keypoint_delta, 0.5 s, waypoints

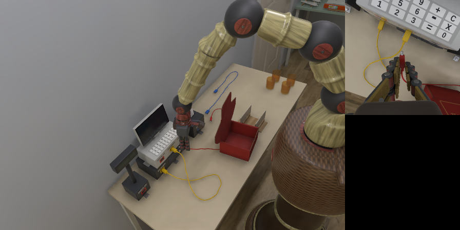R -61 961 771, -4 100 2, 21 -1 98, 10. Base. Camera 1954, -9 69 72, 99 13 0

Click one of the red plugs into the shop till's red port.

R431544436494499518505500491 B500500500
